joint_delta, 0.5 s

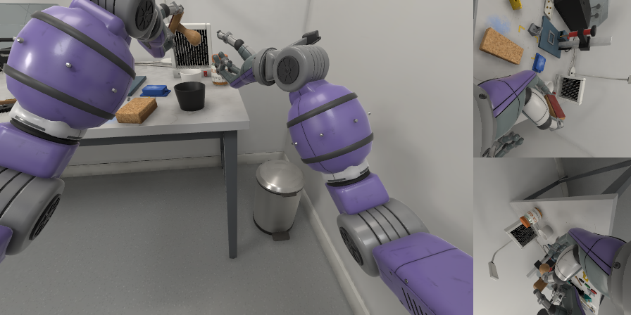R joints 98 12 -20 90 -139 56 -19, 772 -34 163, 63 62 47, 53 10 -84, 40, tips 15 20 125, 24 75 125, 6 74 125, -10 40 66. L joints 118 13 -36 79 17 -73 165, 816 74 208, 86 -50 15, -43 -53 73, 37, tips 15 -12 125, 14 -83 125, 6 -45 63, -10 -42 56. Torso joints 150. Camera 252 -10 234, 79 -9 -60, -12 -99 0

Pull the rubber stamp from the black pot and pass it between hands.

R537496449461485461581499i500500500m500499500r499500499 L445505562568503540544485t502469494i504530494m500500500r500500500
